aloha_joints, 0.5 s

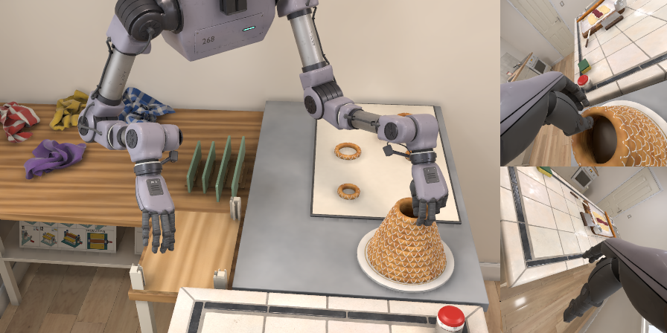R joints -20 22 135 -1 -79 9, 360 -379 252, 0 -29 -96, 100 0 0, 96, tips 15 -12 123, 26 105 124, 5 106 125, -16 106 122, -40 102 103. L joints 24 0 83 14 -73 -23, 605 228 188, 0 0 -100, -92 39 0, 21, tips 15 -29 124, 22 -65 125, 5 -65 125, -11 -40 66, -27 -37 59. Torso joints 717. Base. Camera 1445 -759 1253, -70 41 -59, 53 85 -3
[0.411, -0.002, 1.455, 0.248, -1.266, -0.402, 0.22, 0.015, -0.029, 0.124, 0.022, -0.065, 0.125, 0.005, -0.065, 0.125, -0.011, -0.040, 0.066, -0.027, -0.037, 0.059, -0.347, 0.391, 2.354, -0.019, -1.379, 0.151, 1.00, 0.015, -0.012, 0.123, 0.026, 0.105, 0.124, 0.005, 0.106, 0.125, -0.016, 0.106, 0.122, -0.040, 0.102, 0.103, 0.717, 0.000, 0.000, 0.000]

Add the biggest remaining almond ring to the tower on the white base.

[0.272, 0.003, 1.736, 0.148, -1.375, -0.226, 0.56, 0.015, -0.011, 0.124, 0.024, -0.083, 0.125, 0.005, -0.083, 0.125, -0.012, -0.040, 0.065, -0.027, -0.037, 0.059, -0.347, 0.392, 2.354, -0.019, -1.379, 0.151, 1.00, 0.015, -0.012, 0.123, 0.026, 0.105, 0.124, 0.005, 0.106, 0.125, -0.016, 0.106, 0.122, -0.040, 0.102, 0.103, 0.717, 0.000, 0.000, 0.000]
